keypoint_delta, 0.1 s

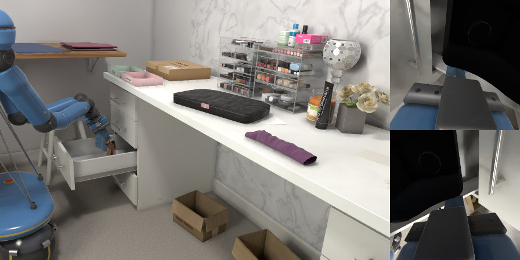R -442 690 1799, 40 88 24, 75 -47 46, 3. L -505 692 1902, 40 88 25, -75 47 -46, 3. Base. Camera 1126, 2 32 95, 100 -6 0

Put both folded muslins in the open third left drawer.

R506518503496502498503498503 L504518503498502498505498502 B500500500
